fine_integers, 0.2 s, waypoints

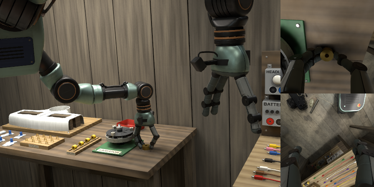R 447 -432 1121, 0 0 -100, 0 100 0, 126, tips 0 -75 146, 12 74 147, -12 74 147. L 543 261 818, 0 0 -100, 61 -79 0, 27, tips 0 23 145, 12 -20 147, -12 -22 147. Base. Camera 28 -981 1323, 37 91 -21, 92 -39 -7
44734,-43164,112063,1,-31400,-28,12610,0,-7489,14558,1151,7362,14674,-1152,7362,14674,54332,26097,81761,29710,10208,48,2688,0,2301,14531,1151,-2027,14662,-1151,-2167,14676,0,0,0

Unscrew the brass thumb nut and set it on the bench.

44751,-43069,112094,1,-31410,-14,12610,0,-7487,14559,1151,7361,14675,-1151,7361,14675,54353,26071,83485,29645,10388,55,4588,0,3237,14530,1151,-3151,14667,-1152,-3092,14676,-2,2,1
